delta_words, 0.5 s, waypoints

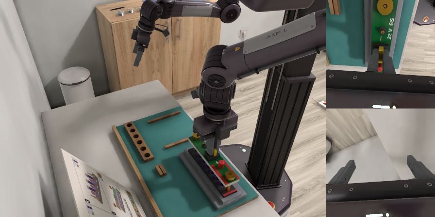R -136 564 1094, -37 93 -4, 11 0 -99, 110. L 121 589 564, 0 100 0, 90 0 43, 8. Base. Camera 717, -2 61 79, 100 3 0

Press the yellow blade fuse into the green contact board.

R right 0 L up 17 open 14 B500500500
